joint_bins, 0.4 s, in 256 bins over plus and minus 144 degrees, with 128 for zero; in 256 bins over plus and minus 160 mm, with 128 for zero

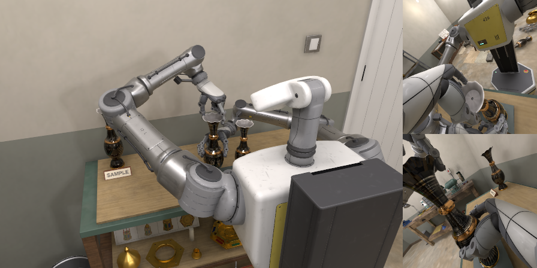R joints 67 34 -56 82 141 -69 2, 535 61 922, -87 32 -37, 34 94 0, 74, tips 11 5 134, 26 94 136, 7 98 135, -11 46 60. L joints 95 51 -59 96 140 -91 -63, 529 65 1083, 1 -1 -100, 74 67 0, 48, tips 11 -7 134, 17 -94 135, 7 -48 68, -11 -47 60. Torso joints 606. Base. Camera -467 383 1593, 85 -23 -48, -28 -96 -3

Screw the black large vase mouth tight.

128 128 128 128 128 128 128 146 128 128 128 128 128 128 128 128 128 128 128 128 128 130 127 130 127 132 132 122 128 134 128 128 122 128 128 128 128 128 128 128 128 128 128 128
